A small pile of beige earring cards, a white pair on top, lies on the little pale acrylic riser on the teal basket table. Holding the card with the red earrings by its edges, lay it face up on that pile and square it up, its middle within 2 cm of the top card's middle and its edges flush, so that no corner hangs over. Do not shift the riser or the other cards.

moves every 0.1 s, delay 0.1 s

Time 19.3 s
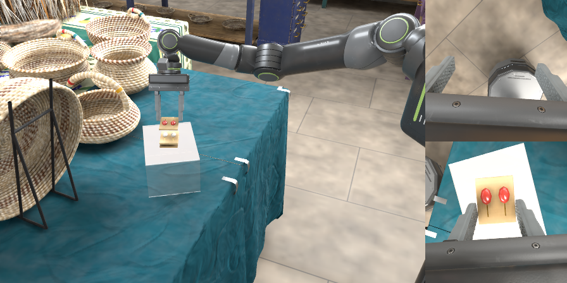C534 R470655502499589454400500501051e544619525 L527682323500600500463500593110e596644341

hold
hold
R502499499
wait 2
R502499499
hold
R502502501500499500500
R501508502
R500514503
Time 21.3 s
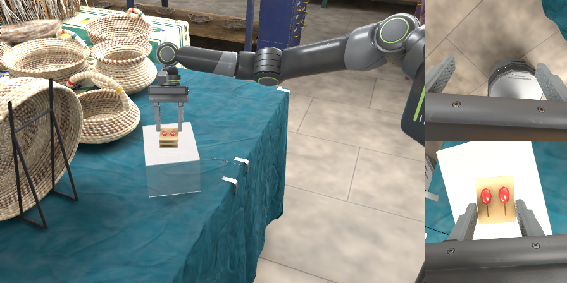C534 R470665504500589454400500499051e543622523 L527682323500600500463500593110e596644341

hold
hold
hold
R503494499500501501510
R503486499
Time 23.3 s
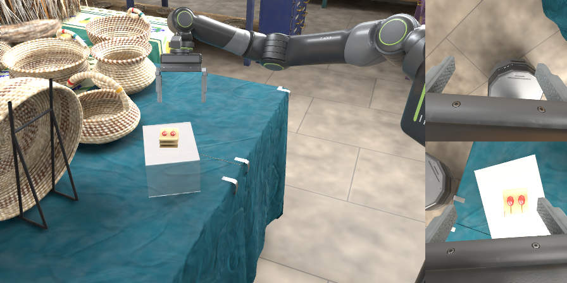C534 R480640502500589455400500500110e549616535 L527682323500600500463500593110e596644341

hold
hold
hold
hold
hold
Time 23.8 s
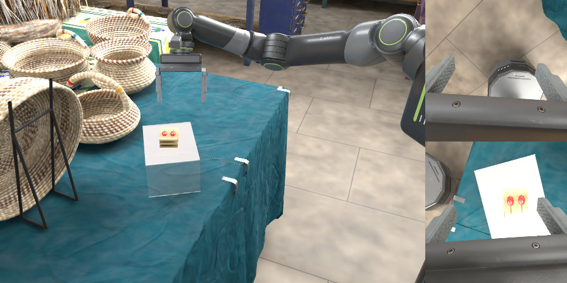C534 R480640502500589455400500500110e549616535 L527682323500600500463500593110e596644341

done
